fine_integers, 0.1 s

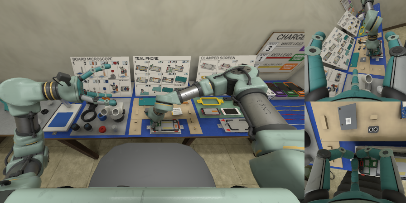R 440 2 45, 24 23 -94, -51 -80 -32, 11, tips 0 -13 131, 12 5 132, -14 7 132. L 404 168 332, 36 -90 -26, -93 -38 3, 142, tips 0 82 147, 71 -41 147, -71 -41 147. Base. Head 0 49. Camera 103 -1 599, 66 0 -75, 0 -100 0
43999,174,4517,-27167,8181,-2354,1148,0,-1258,13070,1233,504,13162,-1377,669,13199,40398,16751,33171,17170,-11271,12978,14210,0,8201,14657,7109,-4104,14653,-7108,-4105,14653,0,0,0,-16,8503

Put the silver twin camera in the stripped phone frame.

43541,-1873,4121,-30090,7919,-234,0,0,-1159,13070,913,563,13037,-974,573,12999,40468,16931,33099,17170,-11272,12982,14210,0,8202,14656,7110,-4105,14652,-7110,-4106,14652,-16,12,-2,-39,8484
